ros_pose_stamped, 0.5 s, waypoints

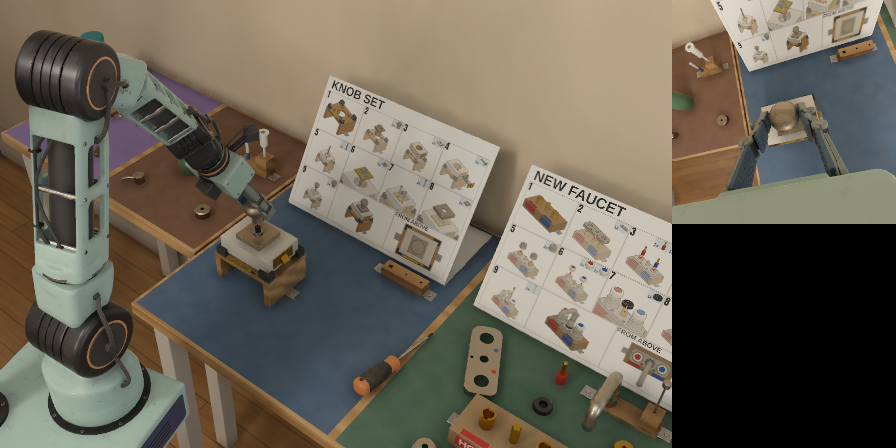R 503 3 995, 49 -11 -86, -23 -97 -1, 48. Base. Camera -475 -615 1963, 68 31 -66, 42 -91 1
pose: {position: {x: 0.5035, y: 0.0029, z: 0.9954}, orientation: {x: 0.959, y: -0.110, z: 0.261, w: 0.026}}
gripper: {position: 0.0479}
base: {forward: 0.0000, left: 0.0000, turn_left: 0.000}

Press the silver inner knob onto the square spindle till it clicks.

pose: {position: {x: 0.5015, y: 0.0025, z: 0.9910}, orientation: {x: 0.958, y: -0.111, z: 0.261, w: 0.026}}
gripper: {position: 0.0387}
